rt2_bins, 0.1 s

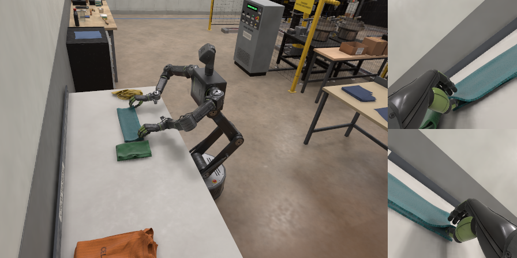R 552 -275 853, 67 0 -74, 74 -1 67, 13, tips 15 32 125, 21 61 125, 4 61 125, -13 61 122, -28 63 109. L 558 129 852, 66 0 -75, -75 1 -66, 13, tips 15 -33 124, 21 -60 126, 4 -60 125, -12 -62 122, -27 -63 109. Base. Camera 802 1637 2001, -32 -75 -58, -94 34 8

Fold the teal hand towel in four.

0 128 128 128 128 128 128 217 128 127 128 128 128 128 128 128 128 128 129 128 128 130 128 128 128 128 128 128 128 217 128 128 128 128 127 128 128 127 128 128 128 128 128 127 128 128 128 128
